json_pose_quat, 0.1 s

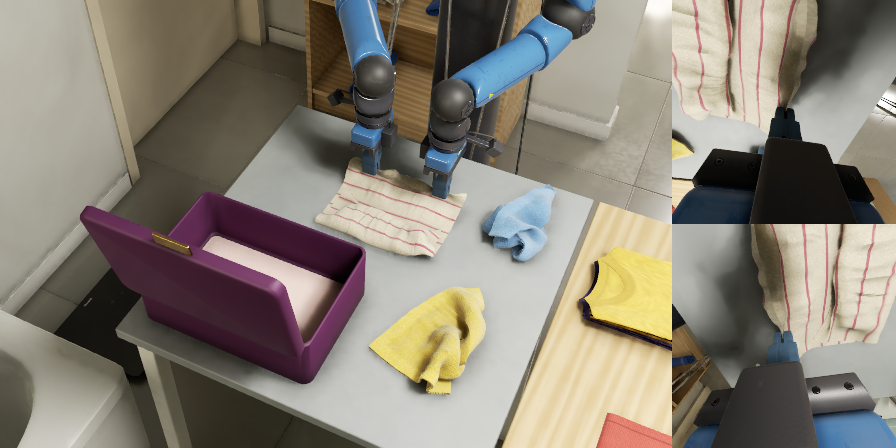R 343 -16 43, 1 0 -100, 100 6 1, 2. L 334 133 43, 0 0 -100, -100 -5 0, 2. Base. Camera 1448 541 1225, -58 -34 -74, -50 87 0
{"right": {"position": [0.343, -0.016, 0.043], "rotation": [0.001, 0.687, 0.727, 0.003], "gripper": 0.002}, "left": {"position": [0.334, 0.133, 0.043], "rotation": [0.000, 0.726, -0.687, -0.001], "gripper": 0.002}, "base": [0.000, 0.000, 0.000]}

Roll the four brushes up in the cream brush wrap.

{"right": {"position": [0.346, -0.016, 0.055], "rotation": [0.000, 0.687, 0.726, 0.002], "gripper": 0.003}, "left": {"position": [0.338, 0.133, 0.055], "gripper": 0.003}}
